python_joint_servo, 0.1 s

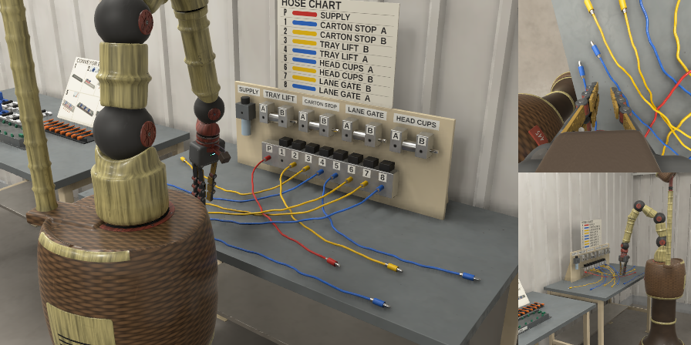R joints 1 9 38 118 43 13 -108, 424 38 95, 7 15 -99, 91 -41 0, 25. Torso joints 340. Base. Camera -930 -726 805, 85 37 -38, 39 -92 -2
arm.servo_j([0.013, 0.165, 0.668, 2.067, 0.745, 0.224, -1.887])
arm.gripper.move(0.025)
torso.move(0.340)
base.move(0.000, 0.000, 0.000)

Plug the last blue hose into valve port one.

arm.servo_j([-0.114, 0.128, 0.737, 2.054, 0.813, 0.221, -1.968])
torso.move(0.341)
